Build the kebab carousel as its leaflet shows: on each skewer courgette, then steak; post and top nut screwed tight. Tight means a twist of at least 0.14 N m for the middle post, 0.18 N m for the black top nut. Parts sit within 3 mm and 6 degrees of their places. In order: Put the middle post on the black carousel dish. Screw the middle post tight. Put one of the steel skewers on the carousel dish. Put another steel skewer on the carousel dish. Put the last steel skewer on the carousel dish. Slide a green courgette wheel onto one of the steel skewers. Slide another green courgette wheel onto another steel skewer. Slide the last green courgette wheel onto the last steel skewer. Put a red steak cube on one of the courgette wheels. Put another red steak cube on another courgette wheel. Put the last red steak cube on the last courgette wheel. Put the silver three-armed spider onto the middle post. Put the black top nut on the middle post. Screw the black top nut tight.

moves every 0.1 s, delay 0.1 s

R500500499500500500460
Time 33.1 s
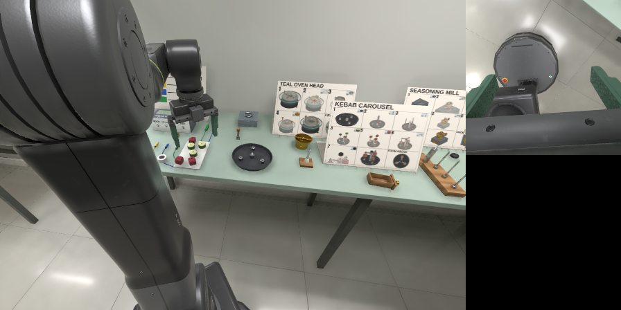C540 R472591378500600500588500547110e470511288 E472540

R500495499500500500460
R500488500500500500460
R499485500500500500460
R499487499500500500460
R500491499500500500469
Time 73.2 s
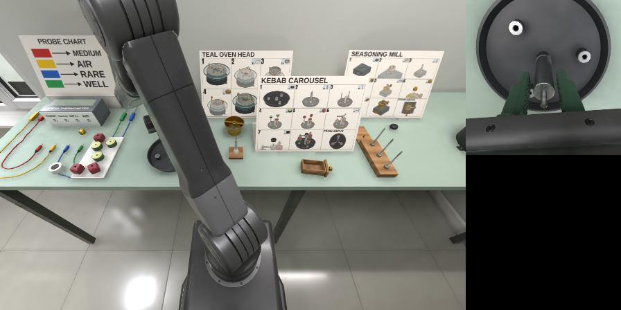C550 R437645389500600500410500457030e466521330 E500550

hold
hold
hold
hold
hold
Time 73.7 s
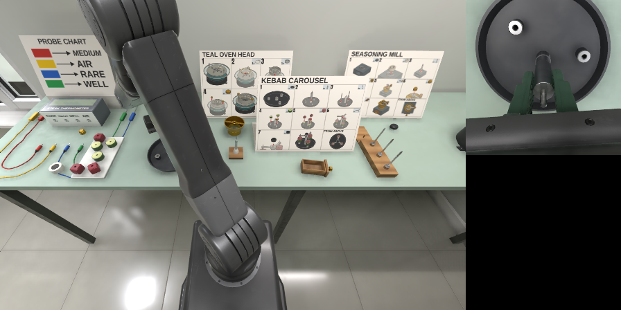C550 R437645390500600499410500457021e466521330 E500550

hold
R501500499500523500500
R501500499500546500500
R501500499500554500500
R501500499500554500500
R501500499500554500500
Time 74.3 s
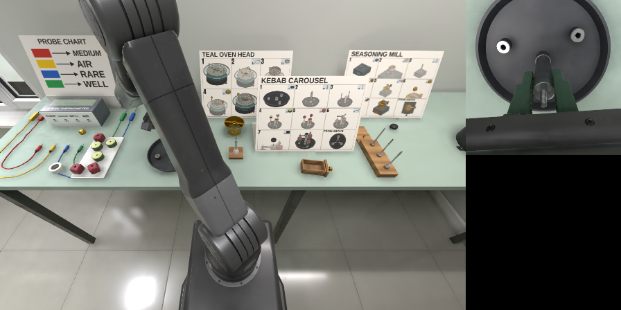C550 R437645390500600500405500530021e466521330 E500550

R501500499500554500500
R501500499500554500500
R501500499500554500500
R501500499500554500500
R501500499500554500500
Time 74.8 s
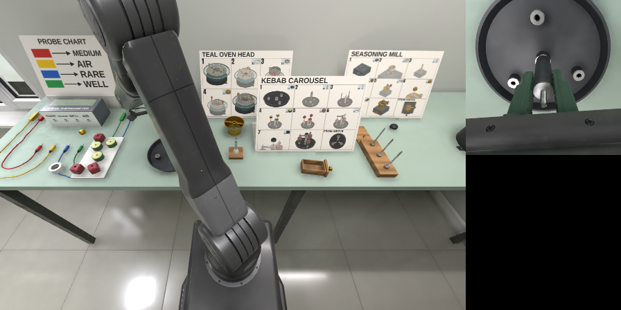C550 R437645390500600500476500597021e466521330 E500550

R501500499500555500500
R501500499500555500500
R501500499499554500500
R501500499499554500500
R501500499500554500500
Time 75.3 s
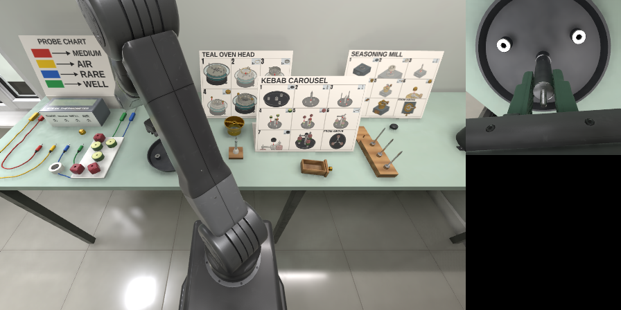C550 R437645390500600501571500570021e466521330 E500550

R501500499500554500500
R501500499499555500500
R501500499499555500500
R501500499500554500500
R501500499500554500500
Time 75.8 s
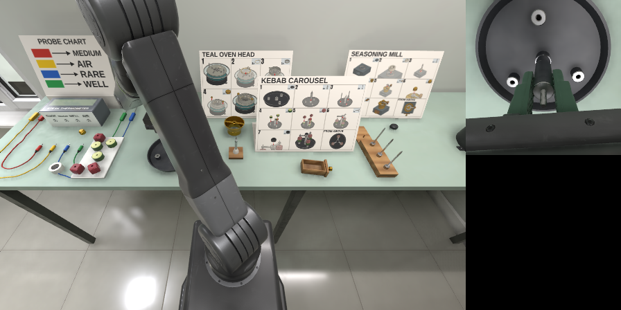C550 R437645390501600500597500475021e466521330 E500550

R501500499500554500500
R501500499500554500500
R501500499500554501500
R501500499500554501500
R501500499500555500500
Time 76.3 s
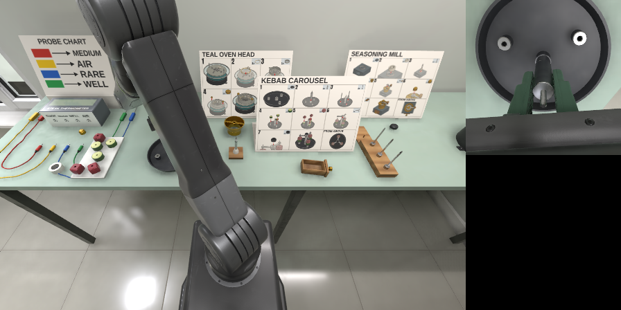C550 R437645389500600500529500404021e466521330 E500550

R501500499500555500500
R501500499500554501500
R501500499500550500514
R501500499500531500509
R501500499500511501500
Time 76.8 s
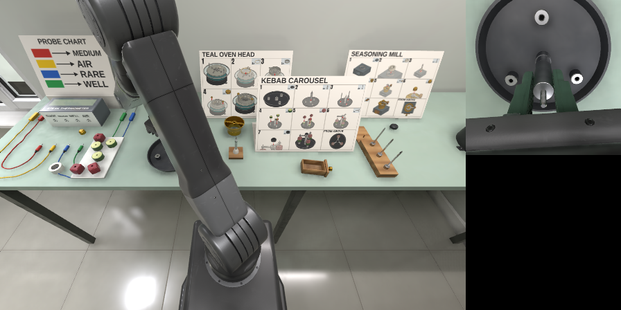C550 R437645389500600500445500417027e466522330 E500550

hold
R501499500500500500500
hold
R501499499500496500500
R501499499500477500500
R501499499501457500500
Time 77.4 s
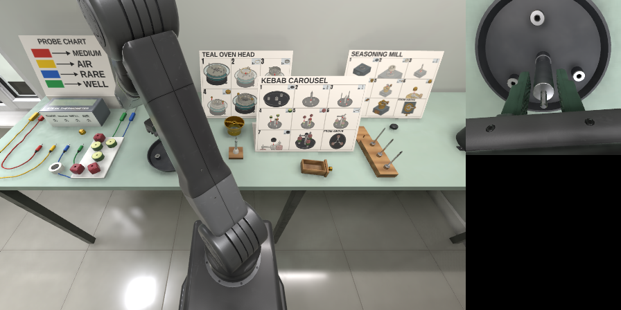C550 R437645389500600499449499414030e466522331 E500550

R501500500501447500500
R501499499500445500500
R501499499499446500500
R501499499500446500500
R501500500500445501500
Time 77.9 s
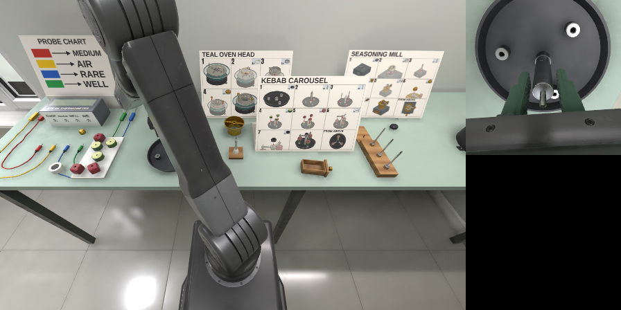C550 R437645389501600500544499410030e466521330 E500550

R501499499500445500500
R501499499500446500500
R501499499500446500500
R501500500500446500500
R501500500500445500500
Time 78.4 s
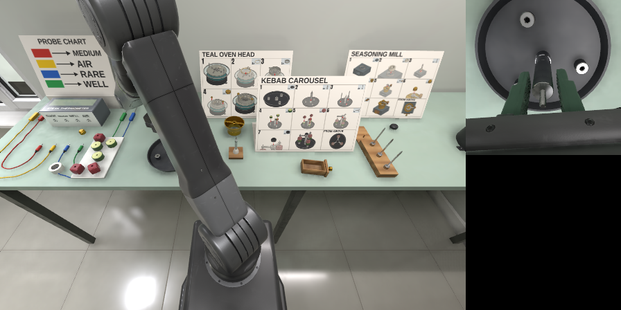C550 R437645390500600500600500492030e466521330 E500550

R501499499500445500500
R501499499500446500500
R501499499500446500500
R501500499500446500500
R501499499500445500500
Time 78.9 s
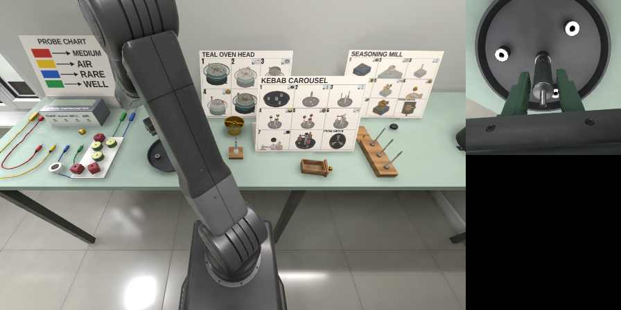C550 R437645390500600500558500581030e466521330 E500550

R501499499500449500500
R501499500500469500500
R501500500500489500500
hold
hold
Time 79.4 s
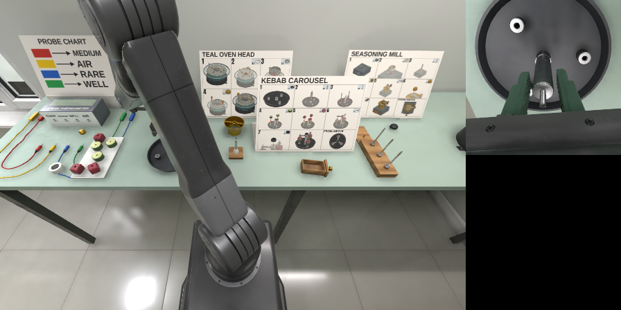C550 R437645390500600500503500600030e466522331 E500550

R501499499500500500470
hold
hold
hold
hold
hold
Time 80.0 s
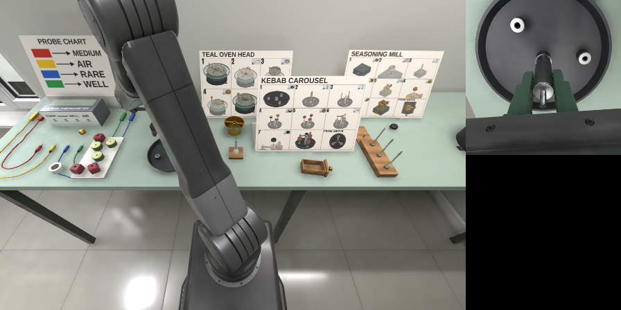C550 R437645390500600500503500600021e465522331 E500550

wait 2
R501499499501523501500
R501499499501545500500
R501499499500552500500
R501499500500553500500
R501499500500553500500
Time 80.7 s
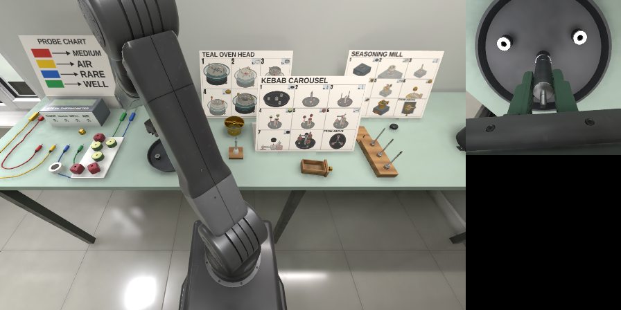C550 R437645389500600500569500573021e466522330 E500550

R501499500500553500500
R501499500500553500500
R501499500500553500500
R501499500500553500500
R501499500500552500500
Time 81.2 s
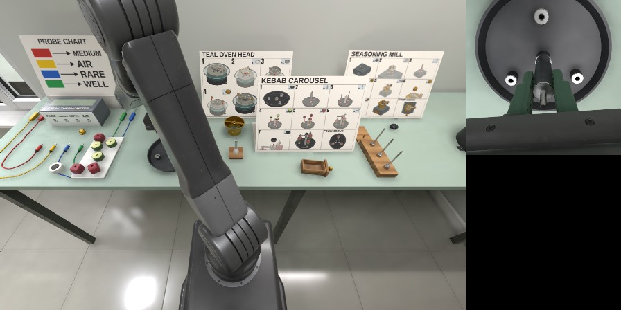C550 R437645389500600500598500481021e466522331 E500550

R501499500500549500500
R501500499500542500500
R501500499500526499500
hold
hold
